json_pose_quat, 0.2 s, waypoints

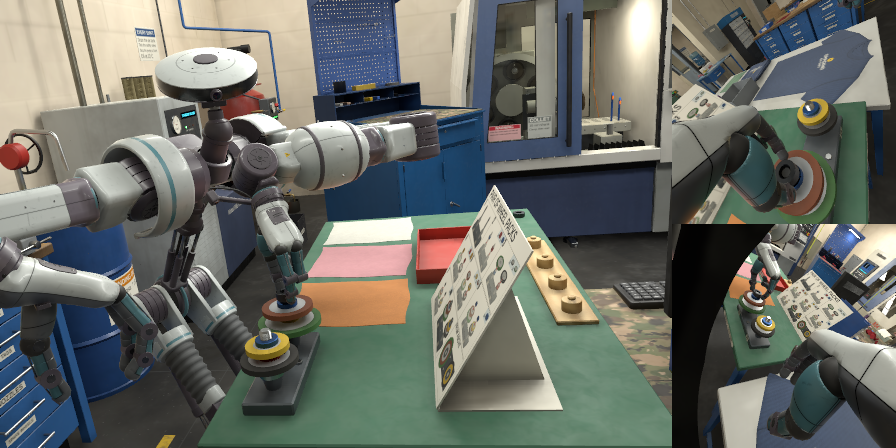R 583 -656 226, 0 -1 -100, 32 95 -1, 58, tips 21 18 154, 30 97 155, 6 97 155. L 507 -222 144, 0 0 -100, -92 40 0, 24, tips 17 -27 154, 26 -86 155, 9 -55 88. Base. Camera 1184 -946 546, -57 77 -28, 82 57 -11
{"right": {"position": [0.583, -0.656, 0.226], "rotation": [0.000, 0.160, 0.987, -0.004], "gripper": 0.058, "thumb": [0.021, 0.018, 0.154], "index": [0.030, 0.097, 0.155], "middle": [0.006, 0.097, 0.155]}, "left": {"position": [0.507, -0.222, 0.144], "rotation": [0.001, 0.549, -0.836, -0.002], "gripper": 0.024, "thumb": [0.017, -0.027, 0.154], "index": [0.026, -0.086, 0.155], "middle": [0.009, -0.055, 0.088]}, "base": [0.000, 0.000, 0.000]}

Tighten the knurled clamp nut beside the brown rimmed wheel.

{"right": {"gripper": 0.059, "thumb": [0.022, 0.018, 0.154]}, "left": {"gripper": 0.005, "thumb": [0.021, -0.036, 0.152], "index": [0.023, -0.076, 0.153]}}
